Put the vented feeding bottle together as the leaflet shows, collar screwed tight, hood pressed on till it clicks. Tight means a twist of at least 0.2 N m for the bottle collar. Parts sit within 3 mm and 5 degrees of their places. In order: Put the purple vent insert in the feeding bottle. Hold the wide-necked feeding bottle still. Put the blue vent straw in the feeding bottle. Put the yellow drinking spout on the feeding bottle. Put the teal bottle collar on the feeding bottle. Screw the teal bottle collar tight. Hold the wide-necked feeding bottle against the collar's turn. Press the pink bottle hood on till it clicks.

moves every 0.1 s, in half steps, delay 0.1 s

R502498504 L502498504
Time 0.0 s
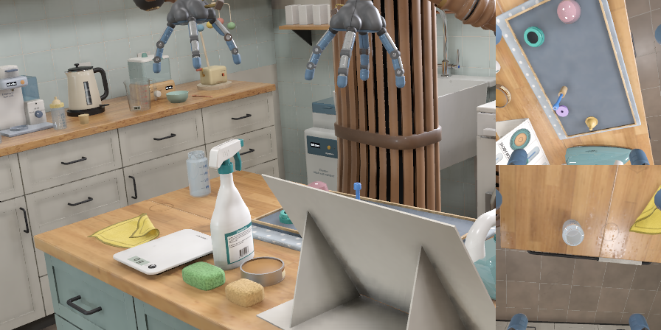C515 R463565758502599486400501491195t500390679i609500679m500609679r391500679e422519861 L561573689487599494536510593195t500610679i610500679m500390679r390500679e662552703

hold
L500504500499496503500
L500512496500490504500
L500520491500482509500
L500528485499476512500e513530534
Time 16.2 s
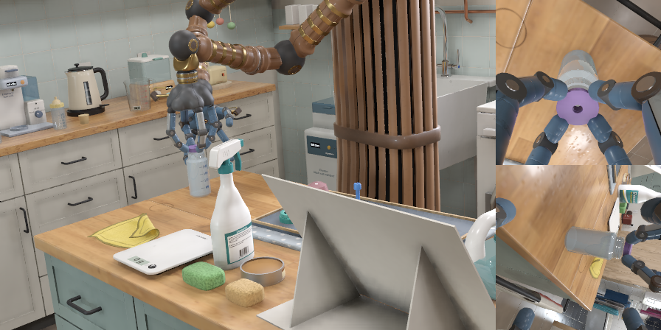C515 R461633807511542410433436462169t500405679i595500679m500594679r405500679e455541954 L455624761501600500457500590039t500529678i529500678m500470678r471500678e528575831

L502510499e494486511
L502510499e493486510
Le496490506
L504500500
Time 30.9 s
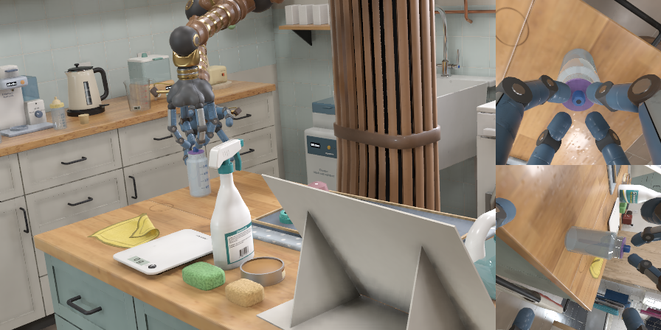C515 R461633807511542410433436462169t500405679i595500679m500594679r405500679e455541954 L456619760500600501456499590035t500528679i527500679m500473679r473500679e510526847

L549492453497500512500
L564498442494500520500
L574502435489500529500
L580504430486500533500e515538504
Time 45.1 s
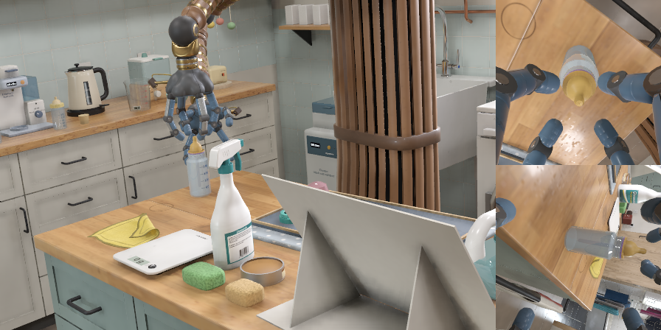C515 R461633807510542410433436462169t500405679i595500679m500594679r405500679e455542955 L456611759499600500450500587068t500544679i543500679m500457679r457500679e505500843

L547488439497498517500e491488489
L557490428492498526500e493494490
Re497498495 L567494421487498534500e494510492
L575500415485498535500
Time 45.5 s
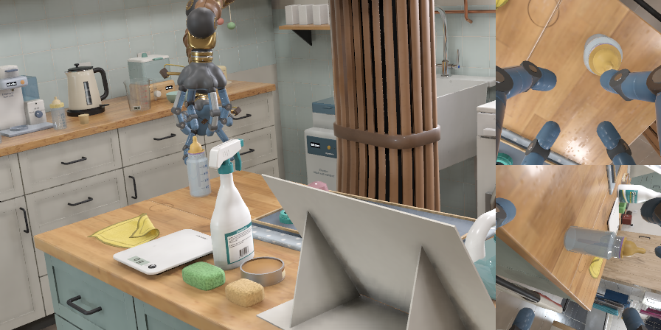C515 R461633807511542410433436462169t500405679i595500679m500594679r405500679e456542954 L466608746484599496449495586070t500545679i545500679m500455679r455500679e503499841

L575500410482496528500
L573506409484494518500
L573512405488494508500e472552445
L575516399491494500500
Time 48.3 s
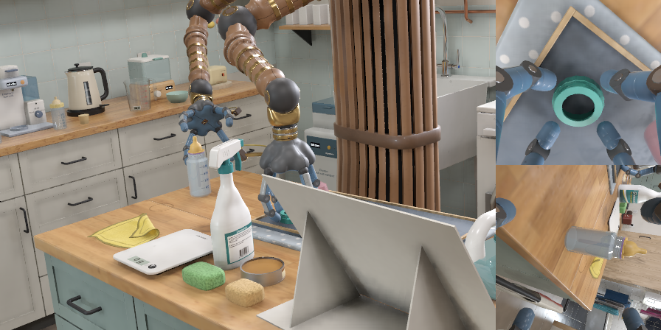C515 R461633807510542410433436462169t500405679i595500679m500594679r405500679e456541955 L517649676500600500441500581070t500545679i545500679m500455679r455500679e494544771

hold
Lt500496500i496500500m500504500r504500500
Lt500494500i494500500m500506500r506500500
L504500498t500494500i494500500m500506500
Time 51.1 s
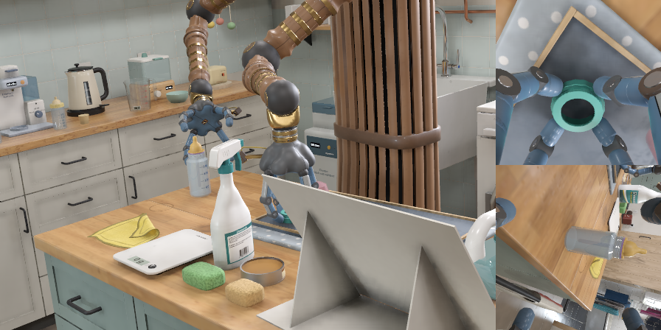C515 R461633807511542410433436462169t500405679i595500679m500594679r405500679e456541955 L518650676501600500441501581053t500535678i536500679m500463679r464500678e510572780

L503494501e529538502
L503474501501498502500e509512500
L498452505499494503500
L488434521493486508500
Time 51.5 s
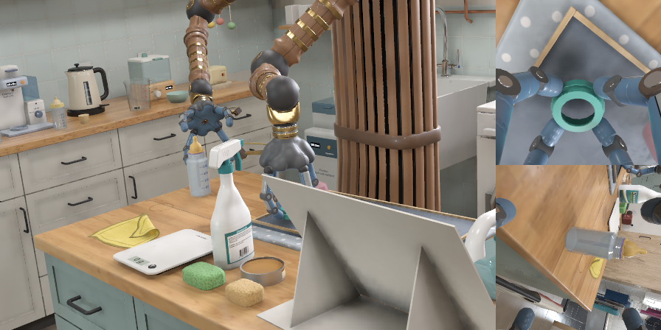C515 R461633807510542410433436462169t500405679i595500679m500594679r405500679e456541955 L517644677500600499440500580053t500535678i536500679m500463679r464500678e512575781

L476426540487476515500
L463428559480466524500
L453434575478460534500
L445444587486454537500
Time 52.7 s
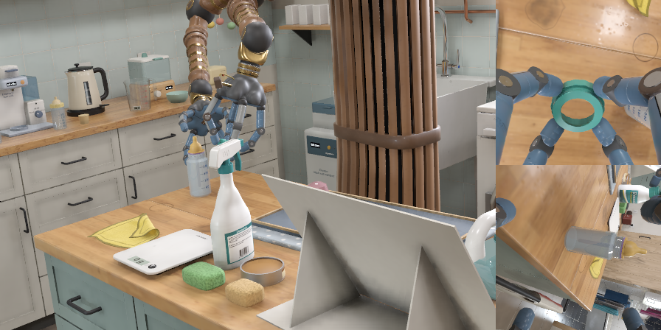C515 R461633807511542410433436462169t500405679i595500679m500594679r405500679e456541954 L478613730467593486409464479053t500535678i536500679m500463679r464500678e503517839

L435480583530454479500
L439480574525460473500
Re496498495 L443482568520466471500e504462505
L449484565513472472500
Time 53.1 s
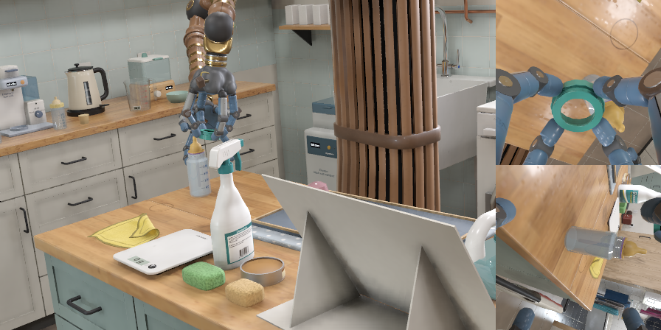C515 R461633807510542410433436462169t500405679i595500679m500594679r405500679e456542954 L464610748487599497417487446053t500535678i536500679m500463679r464500678e503498841

L453486566509474476500
L462494555506480484500
L476506538503488492500
L489528518
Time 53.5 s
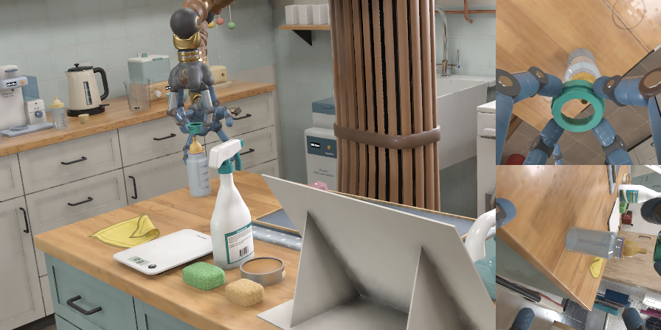C515 R461633807510542410433436462169t500405679i595500679m500594679r405500679e456541954 L456609760500600500425500434053t500535678i536500679m500463679r464500678e504499843

L498550505e492530493
L504554498e492530488
L501542497
L503524501
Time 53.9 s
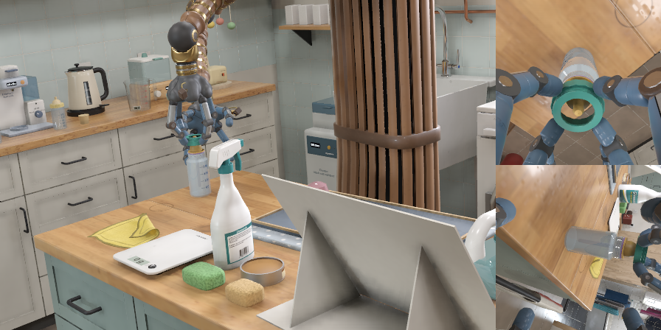C515 R461633807510542410433436462169t500405679i595500679m500594679r405500679e456541954 L455619760501600500425501434053t500535678i536500679m500463679r464500678e503505842

L504506500
hold
hold
L504498498500498500500
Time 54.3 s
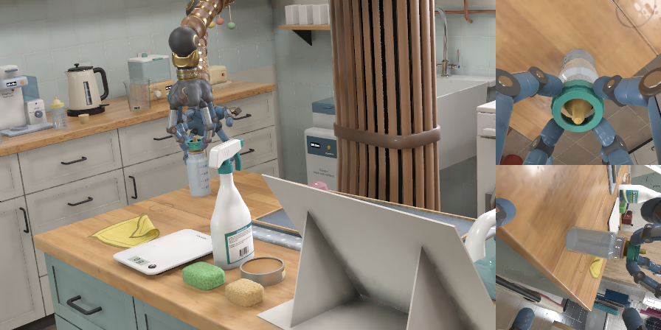C515 R461633807510542410433436462169t500405679i595500679m500594679r405500679e456541954 L456620761500600500425500434053t500535678i536500679m500463679r464500678e503505842

hold
L502500499
L502500499
L502500499
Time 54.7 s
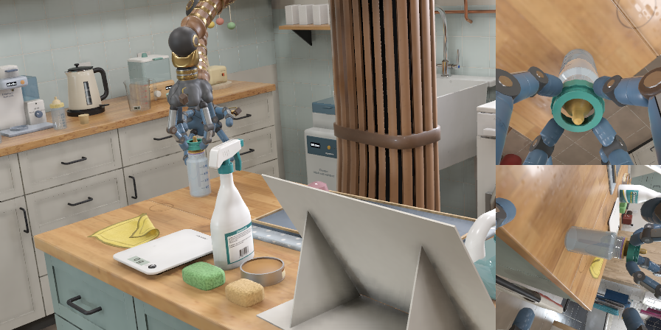C515 R461633807510542410433436462169t500405679i595500679m500594679r405500679e456541954 L455621760500600500425500433053t500535678i536500679m500463679r464500678e503506841

L502504499
L504508498
L504512498
L502516499
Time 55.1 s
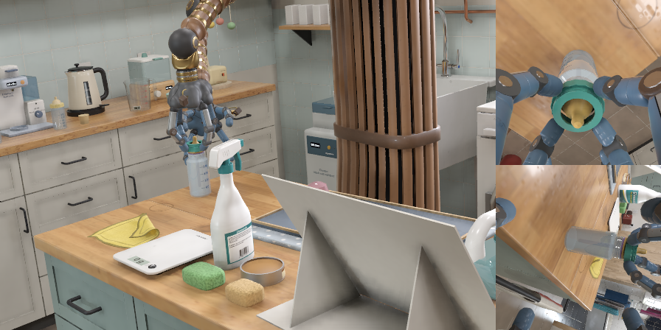C515 R461633807510542410433436462169t500405679i595500679m500594679r405500679e456541954 L455622760500600500425500433053t500535678i536500679m500463679r464500678e503507841

L503518501
L504516500
L504508498
hold
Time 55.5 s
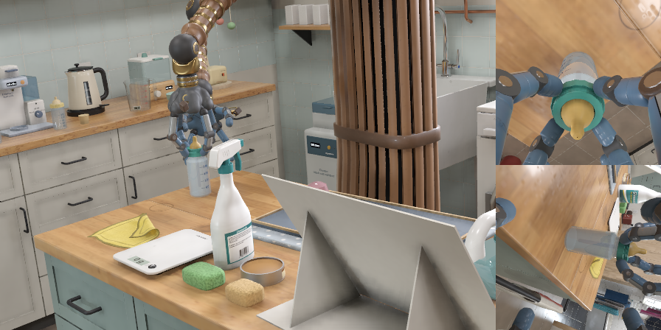C515 R461633807510542410433436462169t500405679i595500679m500594679r405500679e456541954 L455625760500600500425500433053t500535678i536500679m500463678r464500678e503509841

L504504498
hold
Rt500505500i497500500m500497500r503500500 L504504498500506500500t500479491i468499484m502532484r530499485
Rt500511500i492500500m500492500r508500500 L504508498500530500500t500477489i465499481m502536481r534499482e498508496
Rt500512500i489500500m500489500r511500500 L504510500501554502500t500476488i464500480e498508496
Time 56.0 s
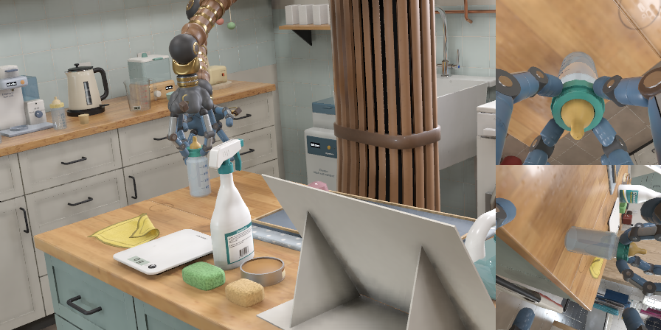C515 R461633807510542410433436462165t500408679i593500679m500593679r407500679e456541954 L455625760500600500422500437052t500535678i536499678m499463678r464500678e503509841

Rt500508500i489500500m500489500r511500500 L504510500501576502500m502537480r535499481e503518503
Rt500504500i489500500m500489500r511500500 L504510498500590500500m502536481e503522503
Rt500503500i488500500m500489500r511500500 L504510498500596500500e503520503
Rt500505500i488500500m500488500r512500500 L504510498500596500500e503520501
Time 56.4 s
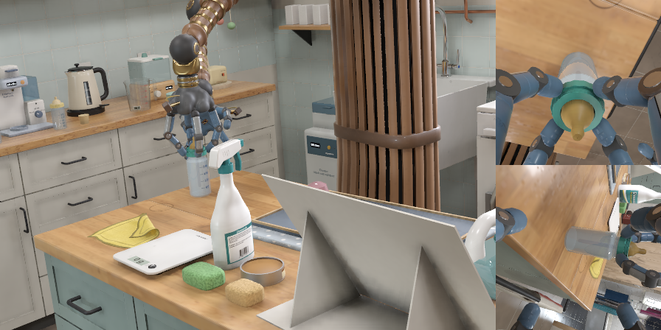C515 R461633807510542410433436462141t500419679i579500679m500579679r421500679e455542954 L455626760500600500400500491052t500535678i536500678m499463678r464500678e504512841

Rt500507500i488500500m500488500r512500500 L504510498500596500500
Rt500508500i495500500m500495500r505500500 L504510498500596500500
Rt500508500i495500500m500495500r505500500 L506510499500596500500e506526504
Rt500509500m500497500 L504510498500594500500e507522506
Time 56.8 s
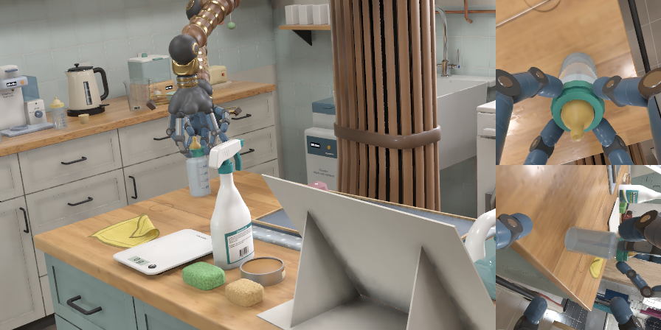C515 R461633807510542410433436462121t500427679i568500679m500568679r432500679e455541954 L455626761501600500420500560052t500535678i536499678m499463678r464500678e505515842

Rt500504500i489500499m500489499r511500499 L504510498500594500500e506524504
Ri498500500m500498500r502500500 L505510497500596500500e505526502
Rt500504499i495500499m500495499r505500499 L505510497500596500500e509528505
Rt500502500i504500500m500504500r496500500 L504510498500596500500e508530503
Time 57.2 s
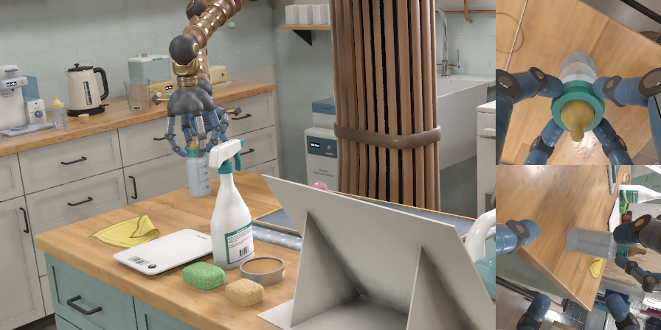C515 R461633807510542410433436462109t500433679i562500679m500562679r438500679e455541954 L455626761500600500479500598052t500535678i536500678m499463678r464500678e506519844

Rm500503500r497500500 L504510498500596500500e507530501
L504510498500596500500e507530501
L503510497500594500500e507528501
L504510498500594500500
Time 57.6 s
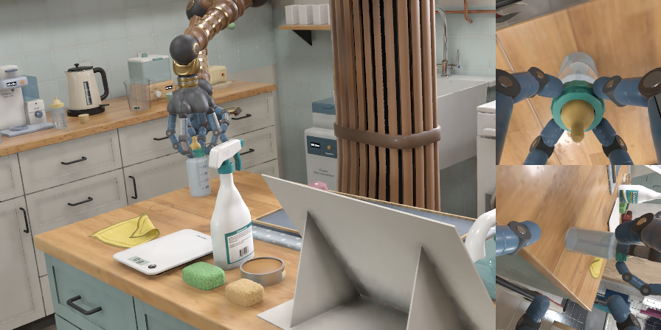C515 R461633807510542410433436462110t500435679i564500679m500564679r436500679e455541954 L455626760500600500549500587052t500535678i536500678m499463678r464500678e508524845

L504510498500596500500m503537480r535498481
L502510499500596500500e512536501
L502510499500596500500e508530498
L502510499500598500500e511534499
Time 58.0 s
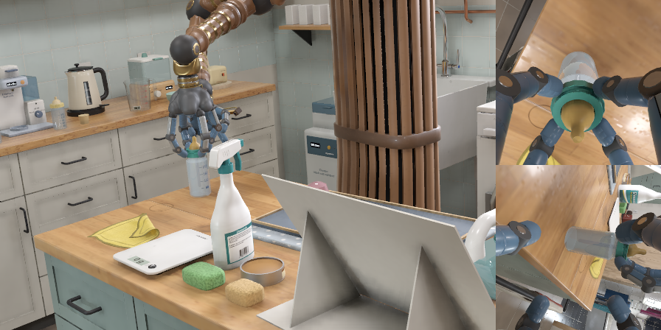C515 R461633807510542410433436462110t500435679i565500679m500564679r436500679e455541954 L455626760500600500594500534052t500535678i536500678m500463678r464500678e510530845

L502510499500598500500e513538499
L502510499500600500500e514542498
L502510499501600502500e514540498
L504510500501600502500e514540496
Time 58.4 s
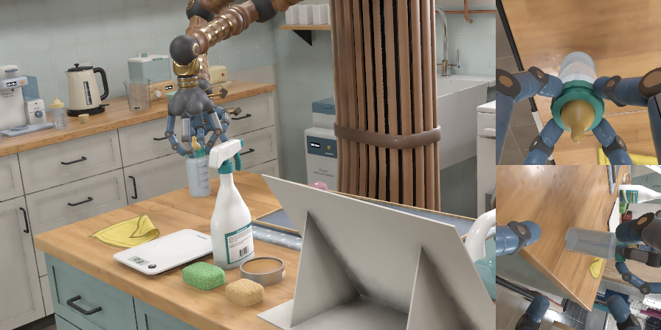C515 R461633807510542410433436462110t500435679i565500679m500564679r436500679e455541954 L455626760500600500592500461052t500535678i536500678m500463678r464499678e513538845

L503510501500600500500e515542495
L503510501500600500500e515542493
L503510501500600500500e516544492
L503510501500600500500e518546492
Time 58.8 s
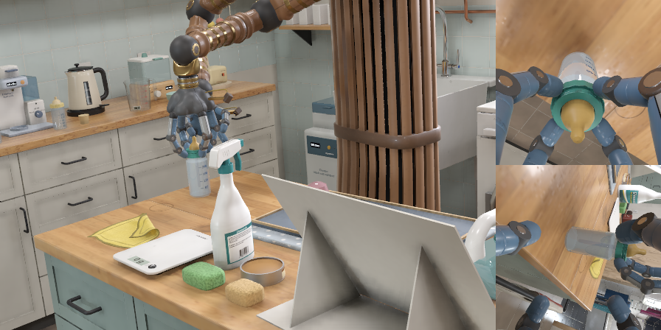C515 R461633807510542410433436462110t500435679i565500679m500564679r436500679e455541954 L455626760500600500540500409052t500535678i536500678m500463678r464499678e516546844

L503510503501586502500e516540491
L503510503501564502500t500479490i468499483m502533483r531498484e511530491
L503506501500538500500t500490496i485500494m501516494r515499494
L504500500500516500500t500501500i500500501m500500501r501500500
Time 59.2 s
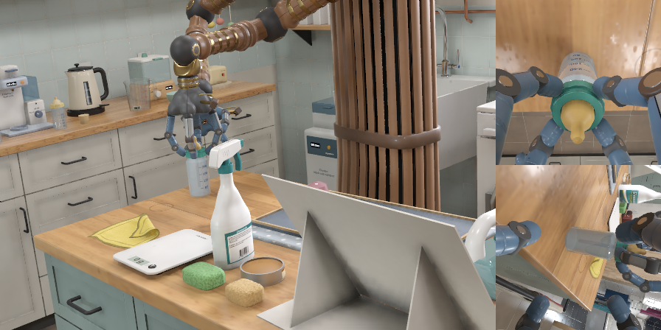C515 R461633807510542410433436462110t500435679i565500679m500564679r436500679e455541954 L455626760500600500485500401052t500535678i536500678m500463678r464499678e518552843

Li501500500m500499500r499500500
L503500501t500501500i501500500m500499500r499500500
L503500501500482500500t500501499i501500499m500498499r498500499
L504500500500458500500t500503499i503500499m500497499r497500499
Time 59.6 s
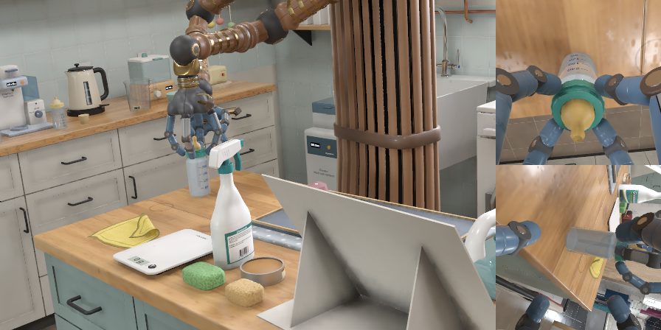C515 R461633807510542410433436462110t500435679i565500679m500564679r436500679e456541954 L455626760500600500483500401057t500538679i539500679m500461679r462500678e518552843

L504500500500434500500t500507500i506500500m500493500r493500500e485468505
L503498501500414500500m500495501r494500501
L503498501501404502500r496500501e483460506
L504498498500402500500
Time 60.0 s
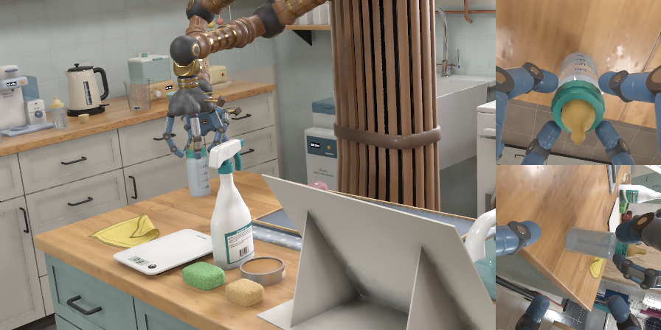C515 R461633807510542410433436462110t500435679i565500679m500564679r436500679e456541954 L455626760500600500537500407069t500544678i544500679m500455679r456500678e516544845

L502498499500404500500e483462501
L503498501500404500500
L503498501500404500500e487466500
L504498498500404500500
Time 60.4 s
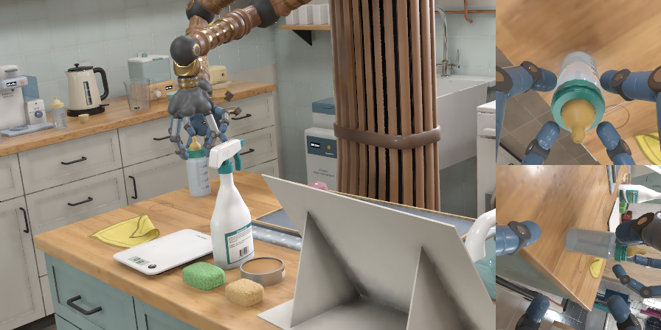C515 R461633807510542410433436462110t500435679i565500679m500564679r436500679e456541954 L455626760500600500590500457070t500545678i544500679m500455679r455500679e513536845

R503500497 L502498499500402500500e486468498
R498504481 L504500498500402500500
R492510464 L502498499500404500500e488470497
R487516449 L504498500500404500500
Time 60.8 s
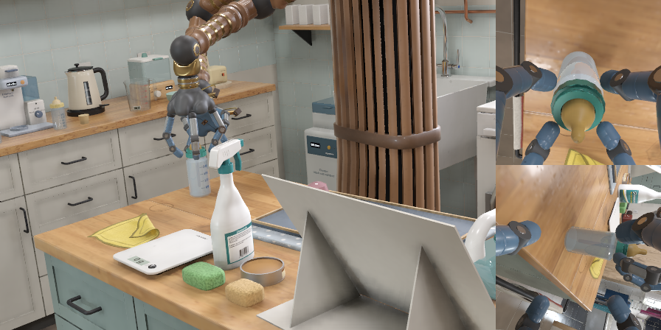C515 R460634805511542410433436462110t500435679i565500679m500564679r436500679e454544951 L455626760500600500596500530070t500545678i544500679m500455679r455500679e510530845

R483518439 L502498499500404500500e489472496
R483520435 L504500498500404500500
R482520433 L502498499500402500500e488472492
R486518436 L503498501500402500500
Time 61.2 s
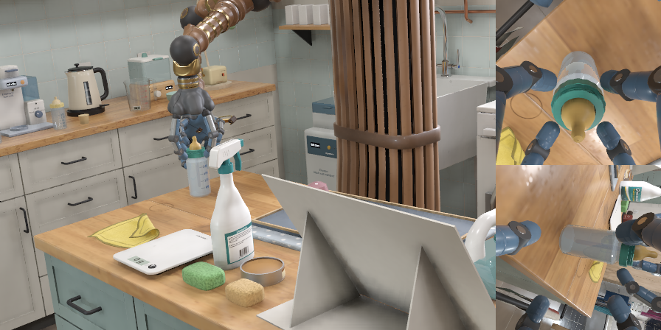C515 R456638791511542410433436462110t500435679i565500679m500564679r436500679e448551939 L455627760500600500551500586070t500545678i544500679m500455679r455500679e508524845

R491514447 L503496501500404500500
R497512460 L504498500500404500500e493482494
R499508465 L504498500500406500500
R501506469 L504498500500408500500e489478490
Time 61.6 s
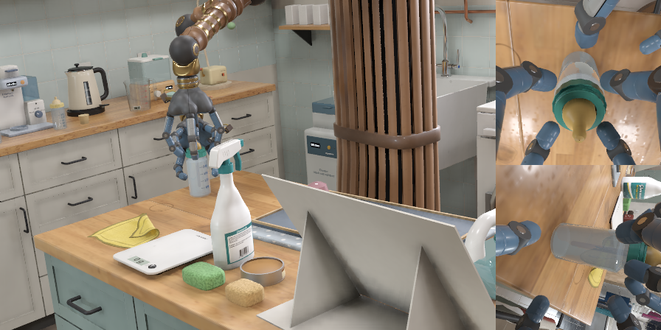C515 R454641780511542410433436462110t500435679i565500679m500564679r436500679e446556930 L455626760500600500479500598070t500545678i544500679m500455679r455500679e506519844

R504506470 L502498499500408500500
R504506470 L502498499500406500500
R505506469 L504500498500408500500e495488494
R508506470 L504498498500408500500
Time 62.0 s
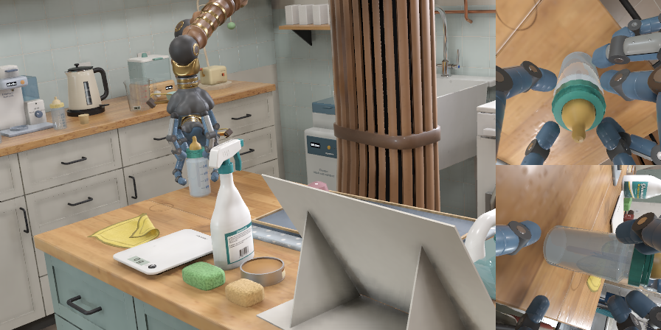C515 R454643773511542410433436462110t500435679i565500679m500564679r436500679e446560925 L455626760501600500420500560070t500545678i544500679m500455679r455500679e505515842

R508506470 L502498499500412500500e491482491
R506508471 L503500501500424500500
R506504475 L503498501498444501500
R505500487 L502496499498472501500t500501501
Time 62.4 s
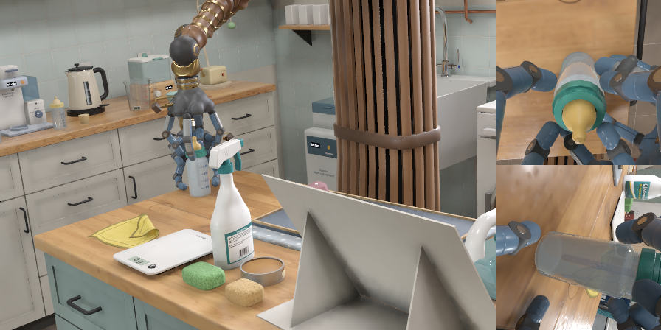C515 R455645767511542410433436462111t500435679i565500679m499565679r436500679e445564920 L455627760500600501400500503069t500544678i544500679m500455679r455500679e504512842

hold
Rm501499500 L503498501500500500500t500502501
hold
Rm502499500 Lt500502501
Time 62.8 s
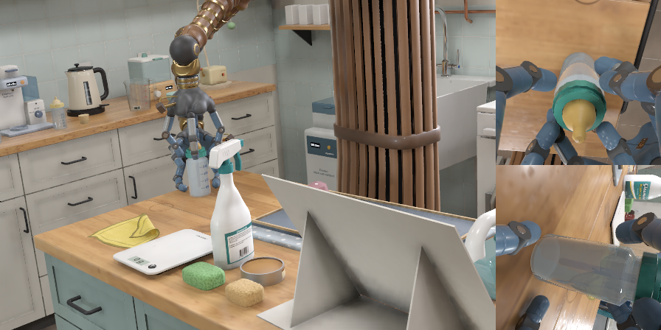C515 R455645766511542410433436462111t500435679i565500679m499565679r436500679e446564920 L455626760500600500400500495069t500544679i544500679m500455679r455500679e504512842

R504500498
Rt500501500i499500500r501500500 Lt500500501i499500500m500502499r501500500
R504498498t500507500i494500500m501493500r507500500 Lt500495500i495500500m500506500r505500500
Rt500512500i488500500m500488500r512500500 Lt500494500
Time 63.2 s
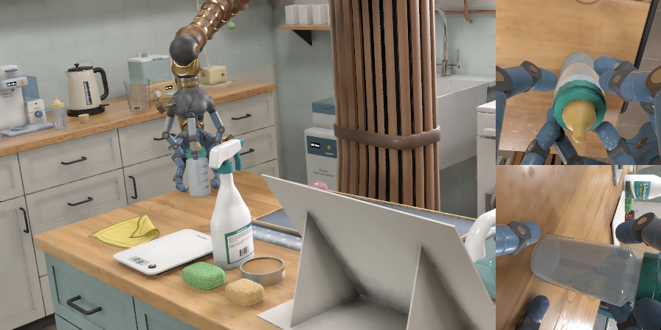C515 R455645766511542410433436462108t500437679i563500679m500564679r437500679e446564920 L455626760500600500400500495065t500542679i543500679m500457679r457500679e504512842

Rt500512500i488500500m500488500r512500500 Lt500494500i495500500m500505500r505500500
Rt500504499i495500499m500495499r505500499 Lt500494500i495500500m500506500r505500500
Rt500511497i484500496m500483496r516500496 Lt500494500i495500500m500506500r505500500
Rt500519493i471500490m500471490r527500490 Lt500500499i495500500m500501500r501500500
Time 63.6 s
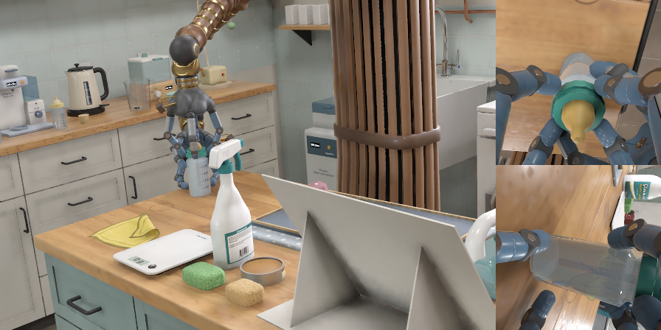C515 R455645766511542410433436462086t500449678i554499678m499554678r450500677e446564920 L455626760500600500400500495055t500536680i537500679m500462680r462500679e504512842

Rt500523492i465501487m501464487r532500488 Lt500496498i498500499m500504498r502500499
Rt500491503i501502501m502501501r490500504 Lt500486494i485500493m500518492r517501493
Rt500485506i500504502m504503502r486499506 Lt500477490i474500487m501531486r530500486
Rt500483506i500506502r482498506 Lt500473486i466500482m501538480r537500480
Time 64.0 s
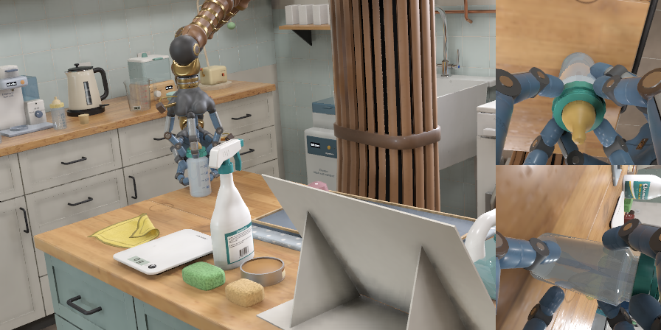C515 R455645766510543410433436462080t500452678i553498679m498551679r454501678e446564920 L455626760500600500400500495052t500535679i535500678m500463679r463499678e504512842

Rt500496502m504500501r493499502 L502504499500518500500
Rt500501500i496504500r500500499 L503512501500544500500m499537480r535501481e497512493
Rt500503499i495503499m504498500 L504512500500568500500i467500482
Ri494503498 L504512500500586500500
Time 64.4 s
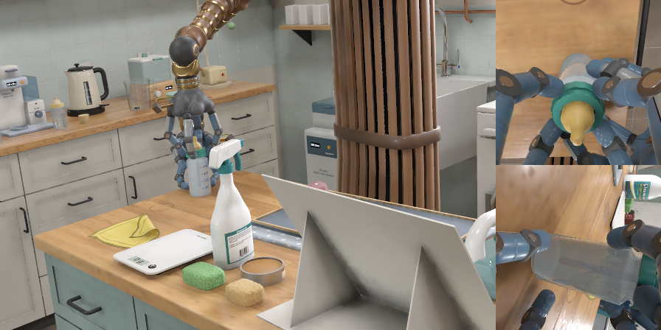C515 R455645766510542410433436462085t500448679i554500680m499553680r448500679e446565920 L455627760500600500403500525051t500534678i535500678m500463679r464499678e504513842

Rr501500500 L504512500500594500500
Ri494503498m504497499 L504512500502596499500e504526498
Ri493503498m505496499 L504512500502596499500e504524498
L504512498500596500500e504526500
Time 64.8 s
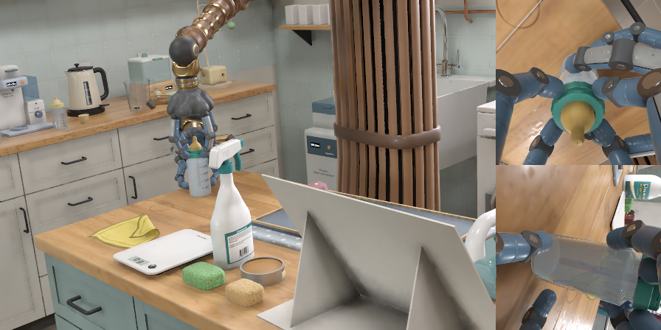C515 R455645766510542410433436462084t500449679i553500679m499553679r449500679e446565920 L455627760501600500443500582051t500534678i534500678m500463679r464499678e505518843

Ri493503498m505495499 L504512500500598500500e504526500
Ri492503498 L504512498500598500500
Rm506495499 L504512498500596500500
Ri491503498m506494498 L505512497500596500500e506530499
